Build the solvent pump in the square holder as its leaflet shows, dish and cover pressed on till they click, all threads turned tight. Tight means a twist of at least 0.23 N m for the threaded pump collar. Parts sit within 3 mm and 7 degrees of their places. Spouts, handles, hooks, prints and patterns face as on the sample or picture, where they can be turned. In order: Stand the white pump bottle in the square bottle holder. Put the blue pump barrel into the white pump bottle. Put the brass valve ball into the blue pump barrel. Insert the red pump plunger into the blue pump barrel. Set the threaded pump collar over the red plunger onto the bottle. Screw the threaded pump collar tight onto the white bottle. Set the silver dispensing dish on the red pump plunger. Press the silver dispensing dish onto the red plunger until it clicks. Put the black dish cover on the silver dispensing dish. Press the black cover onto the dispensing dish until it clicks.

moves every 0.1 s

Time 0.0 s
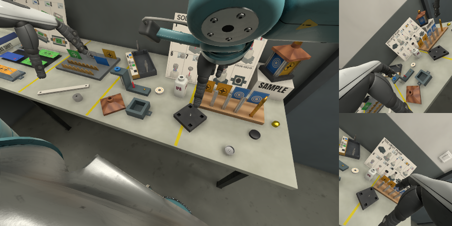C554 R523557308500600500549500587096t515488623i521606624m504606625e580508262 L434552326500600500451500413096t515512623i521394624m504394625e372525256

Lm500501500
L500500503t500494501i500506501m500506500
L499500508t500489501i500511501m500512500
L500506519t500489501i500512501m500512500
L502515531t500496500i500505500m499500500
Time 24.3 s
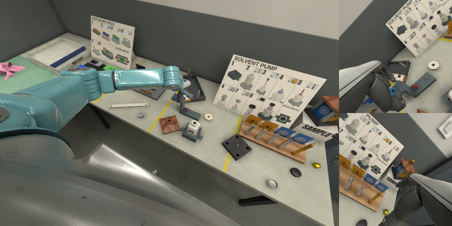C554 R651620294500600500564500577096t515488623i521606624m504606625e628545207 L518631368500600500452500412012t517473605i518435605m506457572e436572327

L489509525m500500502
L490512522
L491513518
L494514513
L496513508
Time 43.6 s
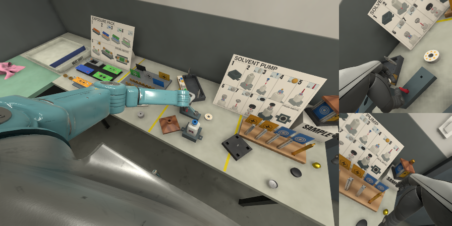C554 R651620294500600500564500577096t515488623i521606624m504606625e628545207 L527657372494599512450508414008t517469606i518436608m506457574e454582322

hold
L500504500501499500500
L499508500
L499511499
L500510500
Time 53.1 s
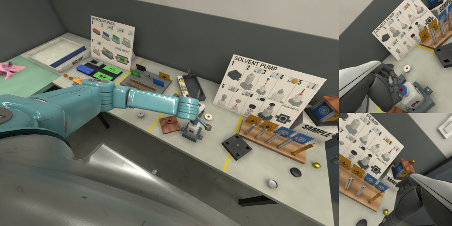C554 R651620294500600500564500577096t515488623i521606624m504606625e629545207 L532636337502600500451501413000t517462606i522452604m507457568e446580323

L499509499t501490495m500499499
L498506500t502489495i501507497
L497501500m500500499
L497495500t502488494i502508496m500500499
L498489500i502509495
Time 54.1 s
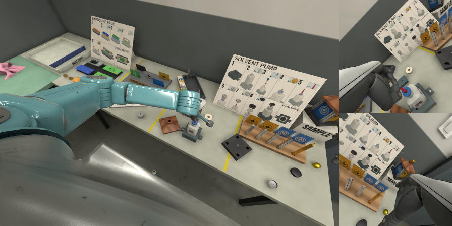C554 R651620294500600500564500577096t515488623i521606624m504606625e628545207 L531630336501600500451500413000t517460606i520451607m507456565e446578325

Li502512492
Lt502489494i501508495m500499498
Lt502492497i500504500m500501501
Lt501503509i498489514m499505515
Lt499529519i498463521m498486548
Lt497548516i502449515m498458558
Lt497545509i503459504m498436545
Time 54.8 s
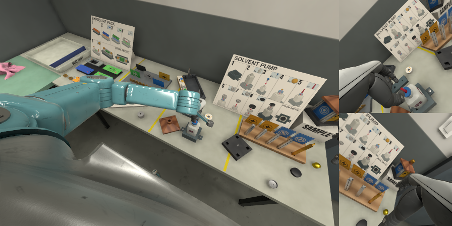C554 R651620294500600500564500577096t515488623i521606624m504606625e628545207 L531630336501600500451500413034t517482624i518418628m505448607e446578325

Lt499528500i506476496m501448518
Lt500514497i504489497m502473502
Lm502490499
Lt500503499i501498499
L499498500t500495501i500508502m500505500
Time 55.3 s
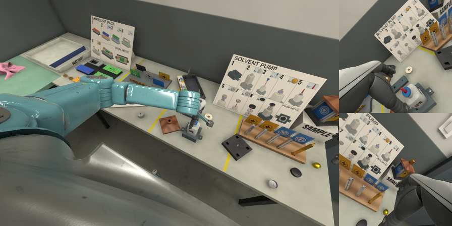C554 R651620294500600500564500577096t515488623i521606624m504606625e628545207 L531630336501600500451500413096t515513623i524393624m506395625e446578325

L495493502t500488502i500513502m500511500
L486490506t500484501i500515501m500511500e486490505
L470492512t500487500i500512500m500512500e471486504
L457497516t500490500i500510500m500512500
L450502519t499489500i500510500m500512500
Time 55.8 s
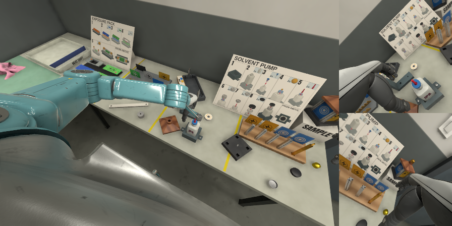C554 R651620294500600500564500577096t515488623i521606624m504606625e628545207 L520627341501600500451500413069t516495624i523412626m506411626e434573326

L448507520t500493500i500504500m500505500
L448510521t500495500i500504500m500505500
L448513520i500501500m500502500
L449515520500499501500t501487499i500507500m500508499e463482487
L450518520t500499500i500502500m500501500e468482487
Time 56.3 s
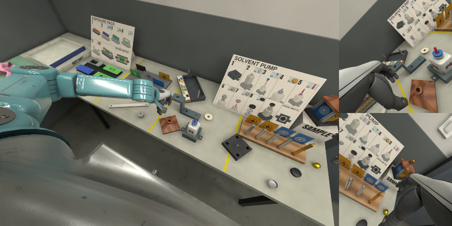C554 R651620294500600500564500577096t515488623i521606624m504606625e628545207 L492632352500600500451500413052t516486624i523419626m506420625e410565320

L451520520
L451523519
L452526518
L456529517
L463533515
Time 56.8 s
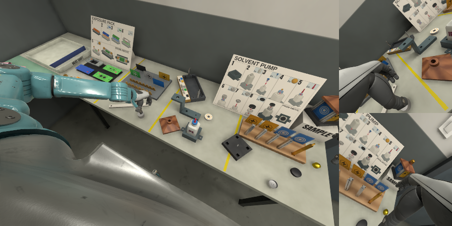C554 R651620294500600500564500577096t515488623i521606624m504606625e628545207 L467645362500600500451500413052t515487624i523420626m506420626e399559313

L472533511
L484526506
L493516502
L499507500
hold
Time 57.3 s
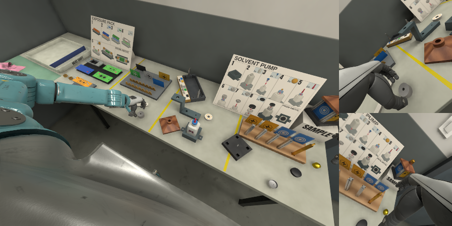C554 R651620294500600500564500577096t515488623i521606624m504606625e628545207 L458657365500600500451500413052t515487624i523420626m506420626e399563312

hold
L501505501500499500500
L502510502
L501515501
L501518500t500498500i500503500m500503500
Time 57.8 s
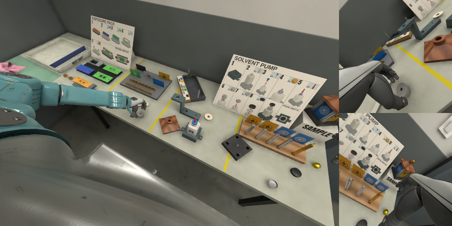C554 R651620294500600500564500577096t515488623i521606624m504606625e628545207 L459661366500600500452500412052t515487624i523420626m506420626e401566312

L500516500t500492500i500509500m500509500
L500510500t500489500i500512500m500512500
L500505501t500489500i500506500m500507500
Lt500496500i500505500m500506500
L500500500t500500499m500502499
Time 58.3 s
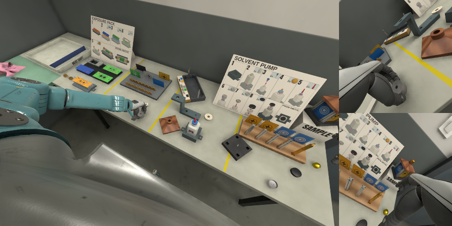C554 R651620294500600500564500577096t515488623i521606624m504606625e628545207 L459666366500600500452500412033t515478625i524429626m506429626e403570312

Lt500494498i500506498m500505498
Lt501487497i499508498m500506498
Lt501484497m500506498
Lt501484497i499507499m500507498
Li499508498
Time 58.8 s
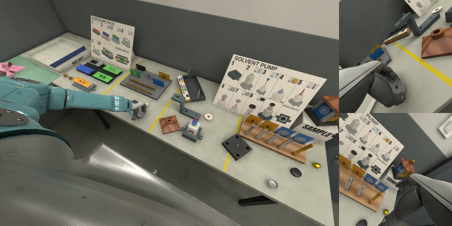C554 R651620294500600500564500577096t515488623i521606624m504606625e628545207 L459666366500600500452500412031t515477624i524432625m506431625e403570312

hold
hold
L500493500
L501485500500499500500e495488502
L505472498500498500500e492482503
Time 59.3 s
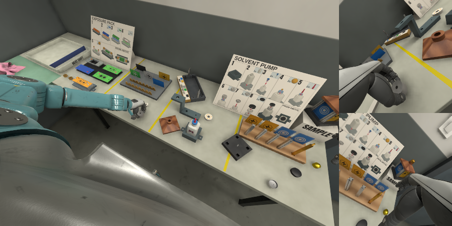C554 R651620294500600500564500577096t515488623i521606624m504606625e628545207 L459663366500600500453500412031t515477624i524432625m506432625e402568312

L511460496500497500500
L521455491500495500500
L529455488500494500500
L536458486500493500500
L540462485500493500500
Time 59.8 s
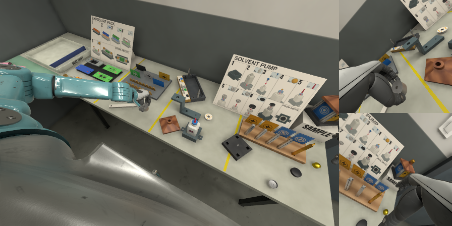C554 R651620294500600500564500577096t515488623i521606624m504606625e628545207 L471640361500600501461500408031t515477624i524432625m506432625e400560314

L544467483499492500500
L545470482500491500500e528511517
L547473481500491500500e536513519
L548476481500492500500
L549479480500492500500
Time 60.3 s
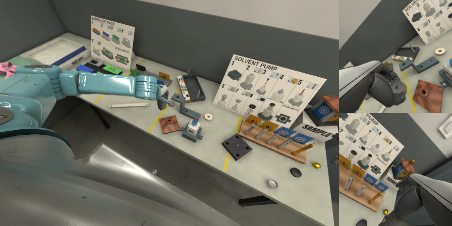C554 R651620294500600500564500577096t515488623i521606624m504606625e628545207 L496624351500600500476500403031t515477624i524432625m506432625e416567322

L550481480500492501500
L551484480500492501500e561514512
L551488479500493500500e562510507
L550494480500494500500t502485496e559509501
L545499482500496500500e553508496
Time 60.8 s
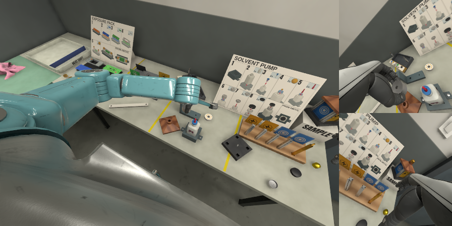C554 R651620294500600500564500577096t515488623i521606624m504606625e628545207 L523617340500600500490500401031t515477624i524432625m506432625e447574327

L531505487500497500500e536507495
L517509493
L506508498
hold
L500500500
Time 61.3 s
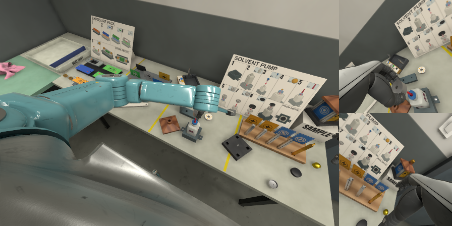C554 R651620294500600500564500577096t515488623i521606624m504606625e628545207 L532620336500600500492500400030t516477624i524432625m506432625e458577325

hold
hold
hold
L500506501
L500513501
L500522501
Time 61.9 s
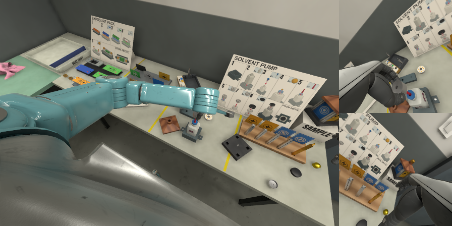C554 R651620294500600500564500577096t515488623i521606624m504606625e628545207 L532623336500600500492500400030t516477624i524432625m506432625e458578324

L500528501
L500526500
L500519500499500500500
L500511500
L500507500500500500500
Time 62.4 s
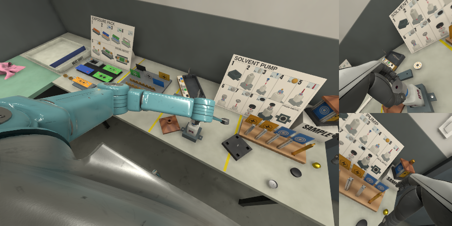C554 R651620294500600500564500577096t515488623i521606624m504606625e628545207 L532634336500600499492499400030t516477624i524432625m506432625e457582321

L499505500
L499504500
L500502500
hold
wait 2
L500500499
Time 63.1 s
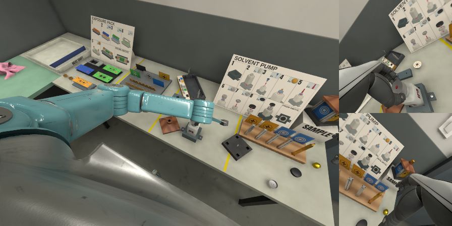C554 R651620294500600500564500577096t515488623i521606624m504606625e628545207 L532635336500600500492500400030t516477624i524432625m506432625e457583321

L499501498
L499504499
L500506500
L500507500e501500500
L500507499e501499500
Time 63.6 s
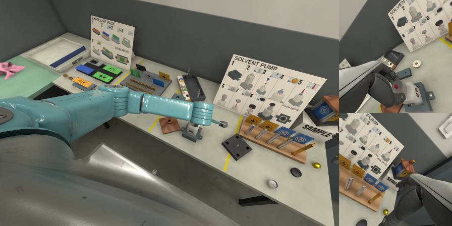C554 R651620294500600500564500577096t515488623i521606624m504606625e628545207 L532638336500600500492500400030t516477624i524432625m506432625e457583320

hold
L500501500
hold
hold
L500501500500512500500t502479495i499511497m500510497
L500501500500525500500t502478494i498512497
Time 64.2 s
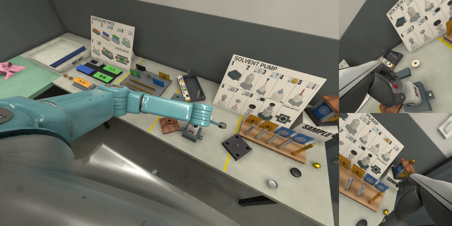C554 R651620294500600500564500577096t515488623i521606624m504606625e628545207 L532639336500600500486500401030t516477624i524432625m506432625e455583321

L500501500500537500500t502477494m500511497
L500501500500545500500i498512497e468480514
L499501500500549500500
L500501500499549500500
L500501500499547500500e487471512
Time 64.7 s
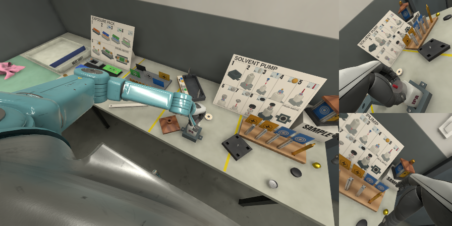C554 R651620294500600500564500577096t515488623i521606624m504606625e628544207 L532638336499600500419499441030t516477624i524432625m506432625e441572327

L499501499499545499500t501478494m500509496
L499501500499539499500
L500501501500532500500t501480495i499511497m500509497
L500501501500529500500t501479494
L500501501500529500500
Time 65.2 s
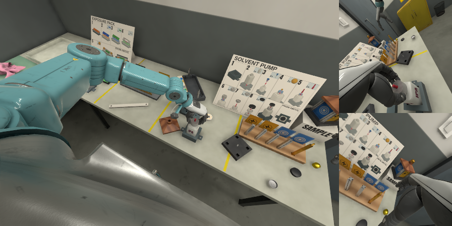C554 R651620294500600500564500577096t515488623i521606624m504606625e628545207 L532639336500600500400500505030t516477624i524432625m507432625e444559333

L500501502500530500500e509513497
L500501501500532500500e510525492
L499501499500536500500
L499501499500542500500
L500501499500547501500
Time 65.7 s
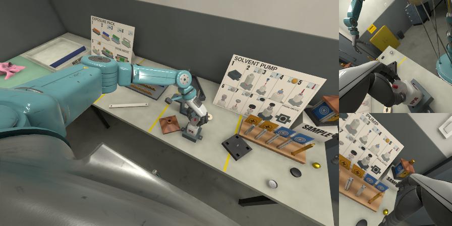C554 R651620294500600500564500577096t515488623i521606624m504606625e628545207 L532639336501600501423500563030t517477624i524432625m507432625e453567330

L500501500500550501500
L500501500500547500500t500488497i499507498m500506498
L500501500500539500500t500498500i500501500m500501500
L500501500500528501500t500501500i500499500m500499500
L499500500501515501500t500501500i500498500m500498500
